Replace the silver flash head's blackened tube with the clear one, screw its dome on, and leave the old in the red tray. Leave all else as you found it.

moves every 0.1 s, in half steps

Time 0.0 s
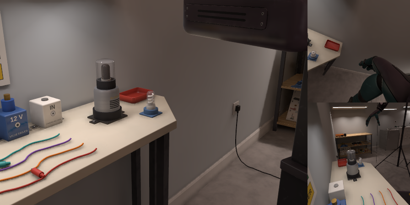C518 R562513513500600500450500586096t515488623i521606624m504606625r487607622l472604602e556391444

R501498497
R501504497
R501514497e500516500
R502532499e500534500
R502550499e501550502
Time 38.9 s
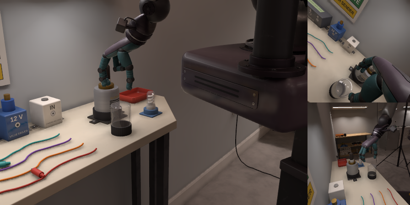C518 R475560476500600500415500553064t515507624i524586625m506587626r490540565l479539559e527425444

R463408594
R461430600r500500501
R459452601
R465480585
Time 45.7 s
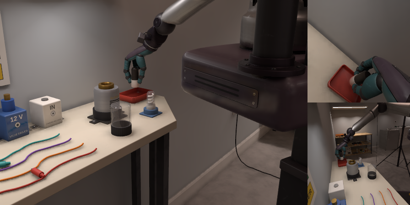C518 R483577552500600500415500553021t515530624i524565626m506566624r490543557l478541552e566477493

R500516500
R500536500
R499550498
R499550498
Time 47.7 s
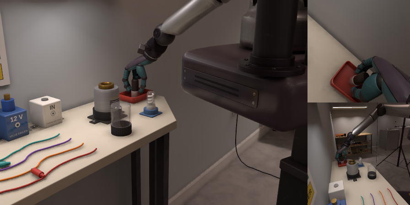C518 R483585552500600500415500552036t515521624i524573625m506573625r490540561l478539555e565483495

R503418493r500500502l501500502
R508426473t500501500r500500502l501500502
R519442445r500500502
R531462413r500500502l500500502
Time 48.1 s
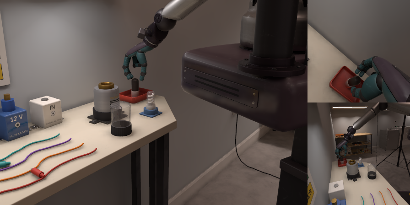C518 R484572548500600500415500553035t515522624i524572625m506572625r490539564l479539558e567471491

R539474393l500500502
R544484378r500501501
R546490374
R544494378
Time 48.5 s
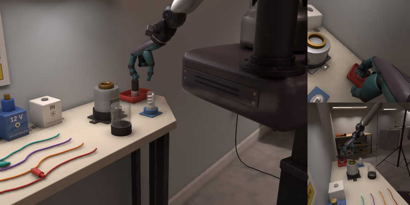C518 R491569529500600500415500553035t515522624i524572625m506572625r490540566l479539559e568453483

R539496388
R532498410
R525498433
R516500458
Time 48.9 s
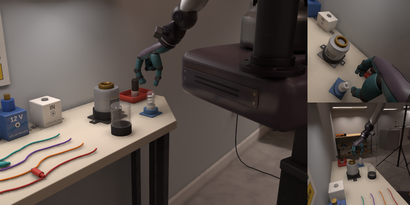C518 R497568513500600500415500553035t515522624i524572625m506572625r490540566l479539560e563442476

hold
hold
hold
R502516499t500496500i500504500m500504500
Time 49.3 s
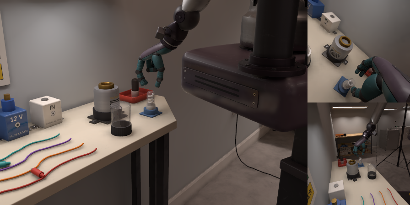C518 R498568510500600500415500553035t515522624i524572625m506572625r490540566l479539560e563441475

R502536499
R502558499m500503500
R502566499
R502562499
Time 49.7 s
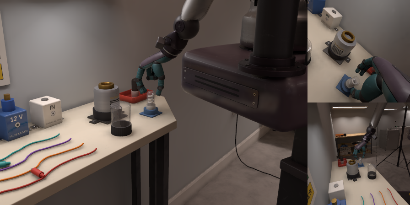C518 R498577510500600500415500553042t515519624i524576625m506576625r490540566l479539560e559447479

R502548499
R501528497
hold
hold
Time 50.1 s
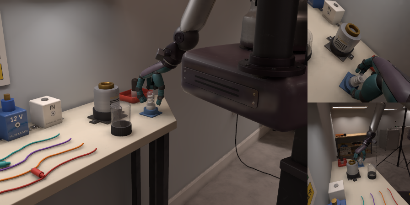C518 R498583510500600500415500553042t515518624i524576625m506576625r490540566l479539560e555451482

hold
Rt500506500i500495500m500494500
Rt500512500i500488500m500488500
Rt500512500m500488500
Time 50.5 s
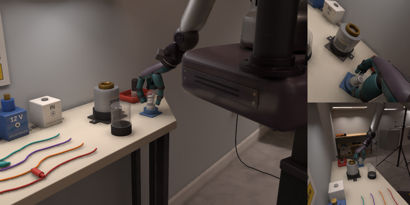C518 R498583510500600500415500553037t515521624i524573625m506573625r490540566l479539560e555451482

Rt500507500i500492500m500493500
Rt501504499i500498499m500498499l500500499
Rt501513496i499496498m500494497r500500497l500500498
Rt502521493i499492497m499491496l501500497
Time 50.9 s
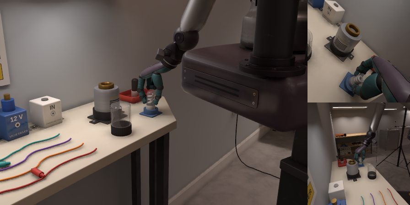C518 R498583510500600500415500553021t515528624i524565625m506565625r490540566l479539559e555451482

Rm499490496r500500497
R502496499t501520493i499490497m499489495r500500497l501501497
R502486499t500512496i499493498m500492497r500500497
R500470500r500500497l500500498
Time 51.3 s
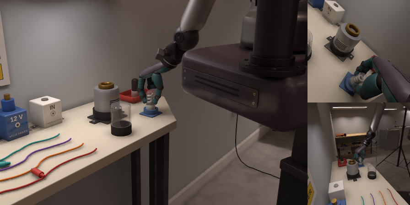C518 R498583510500600500415500553018t516531624i524564625m505565625r490540562l479540556e555451482

R496446498r500500497l500500498
R489426495l500500498
R470410491
R448404486i499494499r499501498l500501498
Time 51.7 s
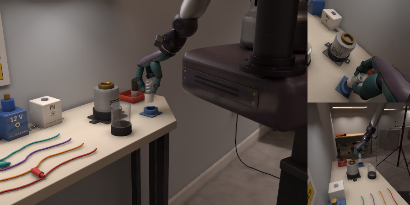C518 R496572510500600500415500553019t515530624i524564625m506565625r491540558l479540553e558443476

R425408480
R410416476
R397430474r500501499l500501499
R391442473
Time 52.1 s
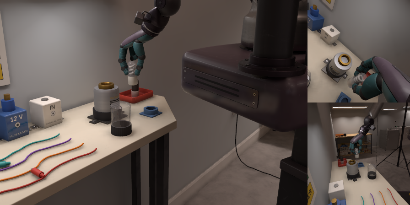C518 R481557506500600500415500553019t515530624i524564625m506565625r490541557l478541551e551434467

R397460474
R411478477r500502499
R439500483
R465516490
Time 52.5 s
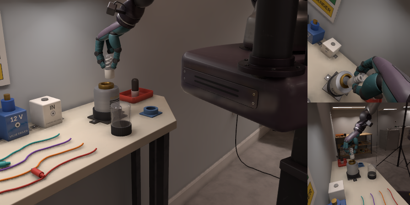C518 R466552503500600500415500553019t515530624i524564625m506565625r490542556l478542551e538432462

R488516496
hold
R502502499
hold
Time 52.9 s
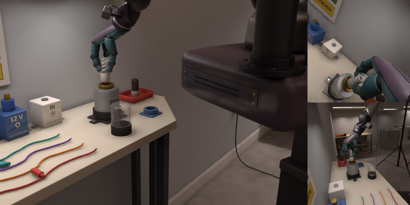C518 R463554502500600500415500553019t515530624i524564625m506565625r490543556l478542551e535433462

hold
hold
R503502498
R504506495
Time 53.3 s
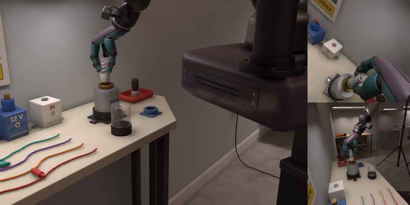C518 R463555502500600500415500553019t515530624i524564625m506565625r490543556l478542551e535433462

R504510495
R502512496
R502512499
R503512501
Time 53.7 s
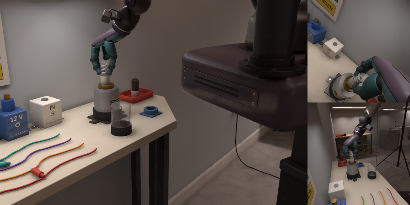C518 R463557502500600500415500553019t515530624i524564625m506565625r490543556l478542551e533434462

R503512501t499513497
R502512499
R502512499
R502514499
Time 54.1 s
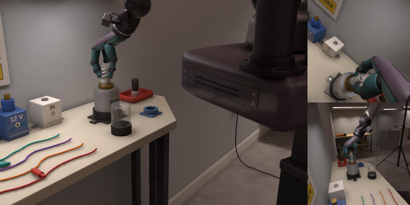C518 R463559502500600500415500553019t514530624i524563625m506565625r490543556l478542551e532436463

R503516498t501515495i498494498
R503518498t502517495i498493498m500491497
R503522498t502520494i498492498
R503526498t503521493i499492497m500490496
